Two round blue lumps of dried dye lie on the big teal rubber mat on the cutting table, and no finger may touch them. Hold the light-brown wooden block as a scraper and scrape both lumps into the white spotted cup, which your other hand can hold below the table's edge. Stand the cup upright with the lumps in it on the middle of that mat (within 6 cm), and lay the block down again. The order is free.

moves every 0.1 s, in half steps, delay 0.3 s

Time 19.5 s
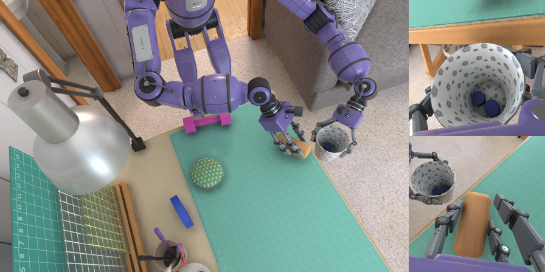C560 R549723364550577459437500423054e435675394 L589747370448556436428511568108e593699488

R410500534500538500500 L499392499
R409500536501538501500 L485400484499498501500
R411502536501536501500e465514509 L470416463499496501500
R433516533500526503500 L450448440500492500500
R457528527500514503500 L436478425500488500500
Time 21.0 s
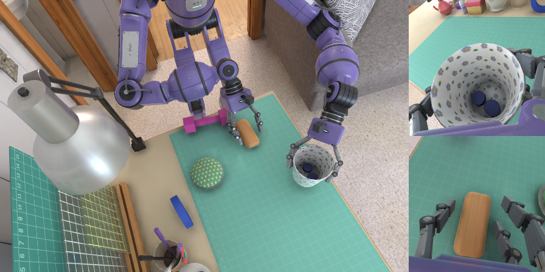C560 R515730379526577441408500460082e416686400 L553711326463555425414511550108e584687456

L429506424500486500500
R500496500 L433512431500488500500
R500480500 L443528451
R499460501 L459542475
R498436504 L479542492499498499500
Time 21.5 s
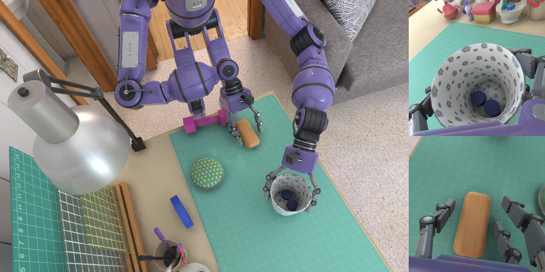C560 R515729379526577442408500460082e416686400 L534712305471555422409510541108e565684436

R500422508e510460481 L493532498
R497424511 L499518501
R495438510
R495464507
hold
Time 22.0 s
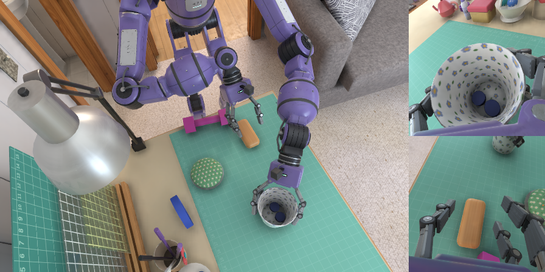C560 R514713381526577442409500460082e417679396 L528720301473555421409511539108e558686433

hold
hold
L500502500
L500504500500500500518
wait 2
L500504500503500500500
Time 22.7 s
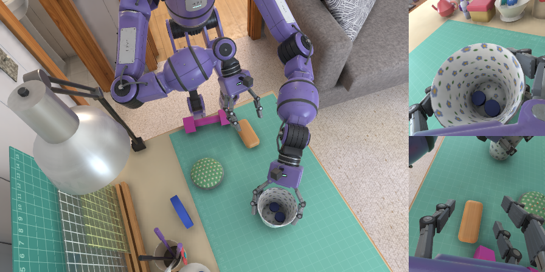C560 R513708382526577442408500460082e418677395 L528721301473555421409511539108e558686433

hold
hold
L501500501
L505492512
L510482526
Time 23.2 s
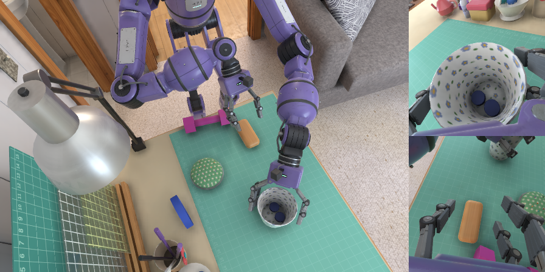C560 R513708382526577442408500460082e418677395 L528721301473556421409511539128e558686433

L515472541
L517464546
L517456549
L517450552
L517442552
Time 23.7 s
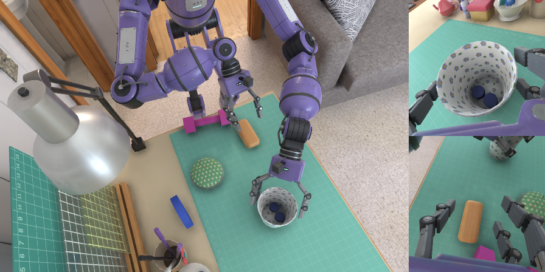C560 R513708382526577442408500460082e418677395 L531715309473555421409511539128e567687440

L517436549
L514444543
L511456533
L505476517
L501492504
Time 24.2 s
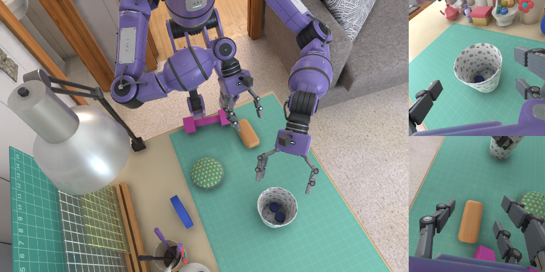C560 R513708382526577442408500460082e418677395 L536700323473555421409511539128e579685449

hold
hold
hold
hold
hold
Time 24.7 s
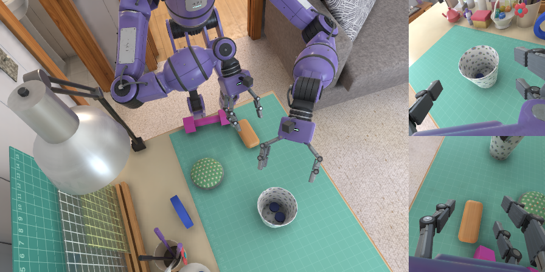C560 R513708382526577442408500460082e418677395 L537697325473556421409511539128e581684450

hold
hold
hold
hold
hold
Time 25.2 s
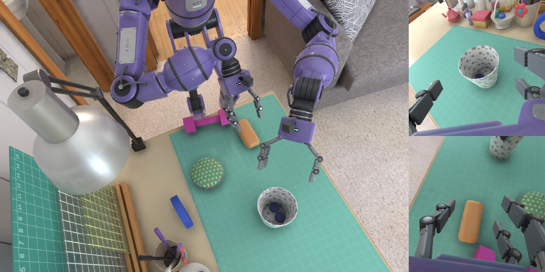C560 R514708382526577442408500460082e418677395 L537697325473556421409511539128e581684450

hold
hold
hold
hold
hold
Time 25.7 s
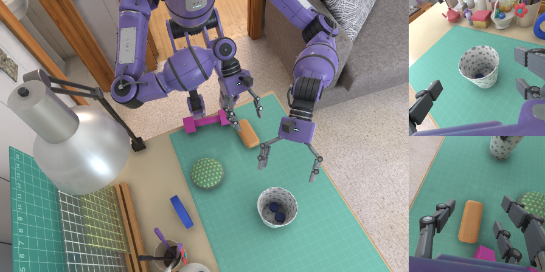C560 R514708382526577442408500460082e418677395 L537697325473556421409511539128e581684450

done
